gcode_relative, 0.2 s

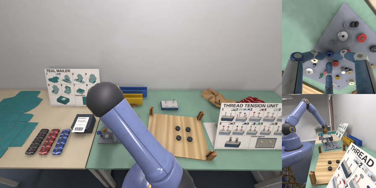R 453 154 34, -1 -1 -100, 98 -19 -1, 23, tips 0 -20 132, 17 10 133, -16 10 133. Base. Camera 19 126 786, 69 -22 -69, -31 -95 0

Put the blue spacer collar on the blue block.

G91 G1 X0.2 Y-0.1 Z-11.5 A0.0 B0.0 C0.0 S22.7
